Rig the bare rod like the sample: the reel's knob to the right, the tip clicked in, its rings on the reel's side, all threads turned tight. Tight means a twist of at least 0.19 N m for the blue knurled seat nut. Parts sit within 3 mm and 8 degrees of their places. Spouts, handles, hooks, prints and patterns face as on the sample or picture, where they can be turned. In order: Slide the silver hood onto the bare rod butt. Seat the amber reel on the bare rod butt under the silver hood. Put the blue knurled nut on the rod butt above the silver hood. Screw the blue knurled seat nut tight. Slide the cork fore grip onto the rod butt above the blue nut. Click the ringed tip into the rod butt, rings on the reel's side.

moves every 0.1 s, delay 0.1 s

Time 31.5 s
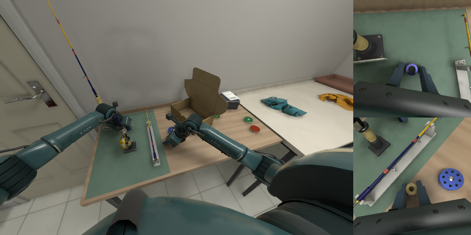C541 R486630345445580522537500593023e577603293 L428630370502591542600500495036e401572276 E483541

hold
L500501500
L500503500
L500504500500500500490
hold
hold
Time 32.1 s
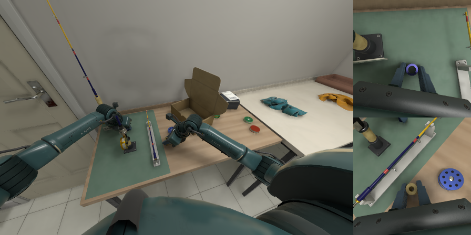C541 R486630345445580522537500593023e577603293 L428631370502591542600500495028e402572276 E483541

hold
L500500500500500500493
L500500500500500500504
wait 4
R500497500 L500493500
R500494500 L501482500500502500500
R500488500501499500500 L502466497500508500500
R499483499500498500500 L503454492500514500500
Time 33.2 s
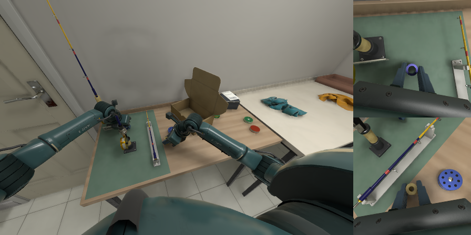C541 R486628345445580522537500593023e577603293 L428626370503591542600500492027e401571276 E483541

R495476497500496500500 L503445486500517500500
R490470495500494500500 L503442481500519500500
R486467494500493500500 L503442475499521499500
R484466492500492500500 L502444470499521499500
R483466491500492500500 L501447464500522499500
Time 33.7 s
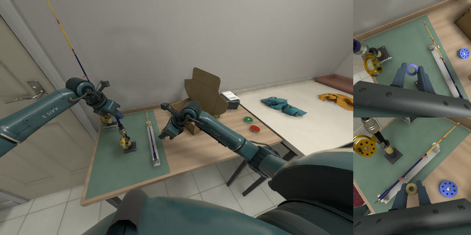C541 R481613343443580517528500596023e574599300 L429597360517591539591500459027e390560272 E483541

R482466491500493500500 L500451458500523499500
R482466492500493500500 L499458453499523499500
R482466492500492500500e476488516 L499467452499522500500e480486475
R483468492500493500500 L501480459499519500500
R484471492500494500500 L504491470500514500500
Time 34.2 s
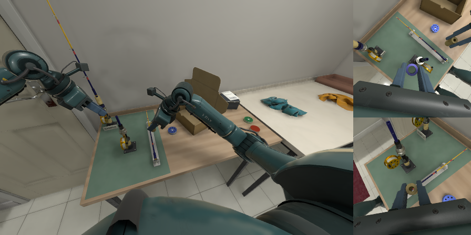C541 R471595338441580509514500599023e563592309 L429574336531591529568501427027e378551260 E483541

R487477494500495500500 L506499484500509499500
R489482495500495500500 L506502495499505500500
R493487497500496500500 L504502500499502500500
R496492499 L502501501500501500500
R498497499
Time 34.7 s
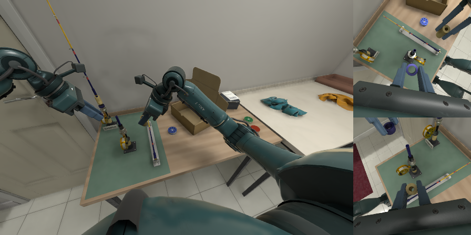C541 R465584336440580503506500600023e554585315 L431574330534591525559500419027e376550256 E483541

hold
R500500500
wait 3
L504501503
L509502507
L515503511500500501500
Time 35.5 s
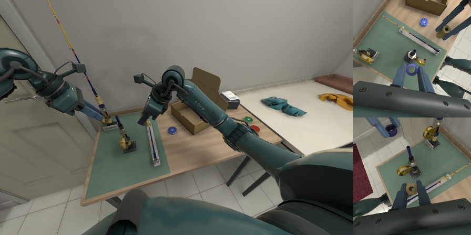C541 R465584336440580503506500600023e554585315 L432574331535591525558500419027e376551257 E483541

L518504514
L518506514500501501500
L515509511
L509512506
L504514503
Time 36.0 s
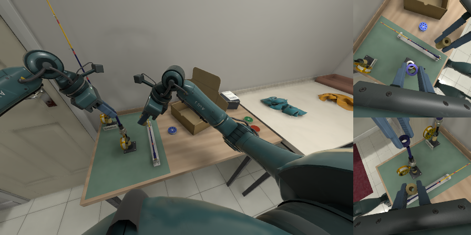C541 R465584336440580503506500600023e554585315 L440577337533591524557501418027e382551265 E483541

L501511501
L500508500
hold
hold
L500500500
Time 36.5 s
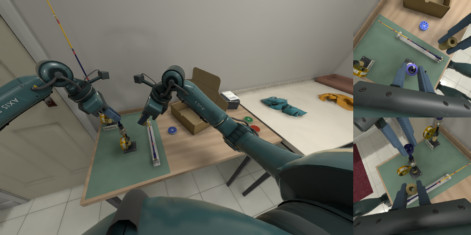C541 R465584336440580503506500600023e554585315 L441582338534591524557501418027e382554265 E483541

hold
L500501500
L500504500
L500508500
L500513500
L500517500
L500519500
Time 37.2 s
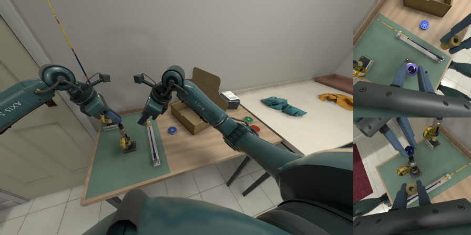C541 R465584336440580503506500600023e554585315 L441585338534591524558501418027e382555264 E483541

L500518500
L500515500
L500511500
L499507500500500501500
L499505500
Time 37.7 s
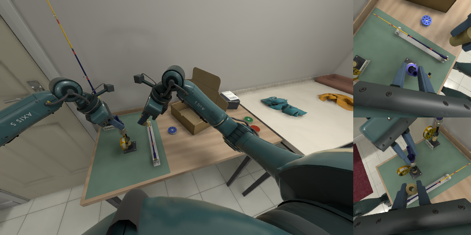C541 R465584336440580503506500600023e554585315 L441594338534591524557501418027e382559263 E483541

hold
hold
L500501500500499501510
L501500501500499500503
L501500501504500495500
L501501501509501489500
